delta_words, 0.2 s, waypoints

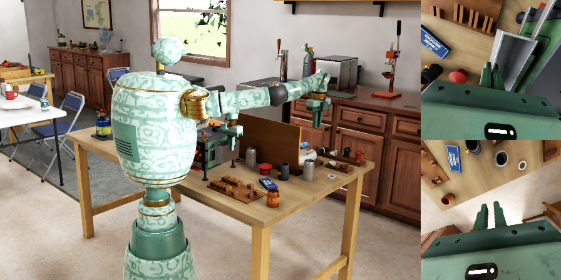R 488 552 1929, 0 100 1, 83 0 55, 14. L 103 716 2075, 0 100 0, -76 0 65, 3. Base. Camera 872, 0 31 95, 100 0 0

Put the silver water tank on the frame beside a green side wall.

R right 0 L down 7 tipaway 0 close 3 B500500500
